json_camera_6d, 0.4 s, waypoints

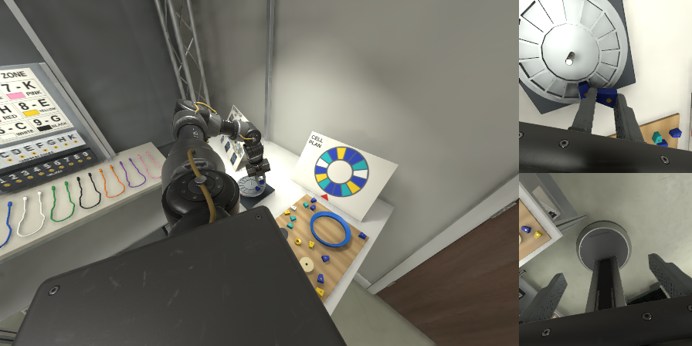R 268 335 205, 0 75 66, 39 61 -69, 110. L 9 42 895, 17 70 69, 95 -30 6, 24. Base. Head 67 41. Camera 719, 0 -75 -66
{"right": {"position": [0.268, 0.335, 0.205], "rotation": [0.921, -0.256, 0.293, 0.389, 0.607, -0.693], "gripper": 0.110}, "left": {"position": [0.009, 0.042, 0.895], "rotation": [-0.248, -0.649, 0.719, 0.953, -0.297, 0.061], "gripper": 0.024}, "base": [0.000, 0.000, 0.000], "head": [1.170, 0.718]}

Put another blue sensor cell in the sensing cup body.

{"right": {"position": [0.269, 0.336, 0.205], "rotation": [0.921, -0.257, 0.293, 0.389, 0.607, -0.693], "gripper": 0.110}, "left": {"position": [0.004, 0.020, 0.934], "rotation": [-0.356, -0.614, 0.704, 0.913, -0.389, 0.123], "gripper": 0.017}, "base": [0.000, 0.000, 0.000], "head": [1.170, 0.718]}
